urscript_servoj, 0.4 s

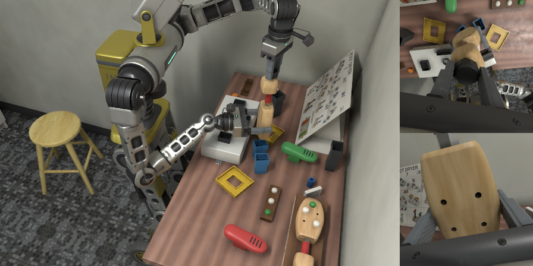R joints 3 11 -49 117 -54 -39 57, 448 18 205, 95 31 0, 31 -95 1, 83. L joints 113 12 -84 76 111 -105 -135, 442 17 412, -1 -1 -100, -39 -92 1, 35. Torso joints 466. Base. Camera 479 -916 1037, -20 68 -70, 96 28 -1
servoj([0.0491, 0.1897, -0.8512, 2.0360, -0.9387, -0.6839, 0.9940]) # right
rq_move(62) # right
servoj([1.9749, 0.2147, -1.4685, 1.3241, 1.9306, -1.8370, -2.3569]) # left
rq_move(173) # left
set_torso([0.466])
set_base([0.000, 0.000, 0.0000])

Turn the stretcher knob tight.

servoj([0.0671, 0.2161, -0.8577, 2.0527, -0.8886, -0.6744, 0.9769]) # right
rq_move(37) # right
servoj([1.9753, 0.2142, -1.4673, 1.3288, 1.9261, -1.8394, -2.3811]) # left
rq_move(192) # left
set_base([0.000, 0.000, 0.0002])
